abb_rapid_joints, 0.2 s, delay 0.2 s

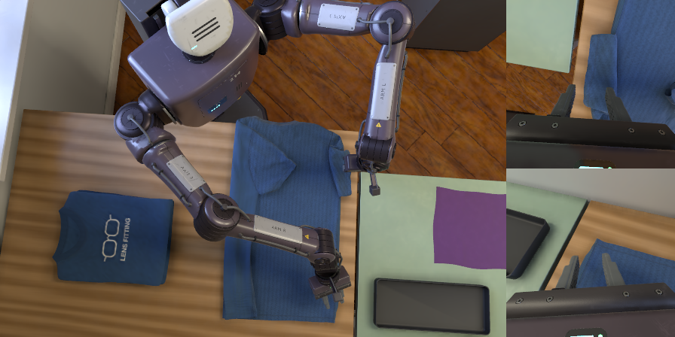R joints 96 4 -126 48 -50 -17 -19, 785 -144 872, 69 -27 -68, -36 -93 0, 36. L joints 117 31 -127 92 -66 23 -71, 528 186 879, -2 -3 -100, -63 -77 3, 46. Torso joints 650. Base. Camera 439 -178 2074, -10 10 -99, 67 75 1
T_ROB_R: MoveAbsJ [96.4,3.9,-126.0,48.2,-50.3,-17.4,-18.9], vmax, fine, tool0;
T_ROB_R: g_MoveTo 35.6;
T_ROB_L: MoveAbsJ [116.6,31.2,-127.1,92.3,-65.7,22.9,-70.8], vmax, fine, tool0;
T_ROB_L: g_MoveTo 46.5;
Set_torso [650.2];
Set_base [0.0,0.0,0.0];

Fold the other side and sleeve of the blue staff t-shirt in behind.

T_ROB_R: MoveAbsJ [95.5,2.6,-126.5,46.3,-48.8,-17.2,-19.9], vmax, fine, tool0;
T_ROB_L: MoveAbsJ [115.6,31.0,-126.2,91.9,-66.9,20.8,-71.9], vmax, fine, tool0;
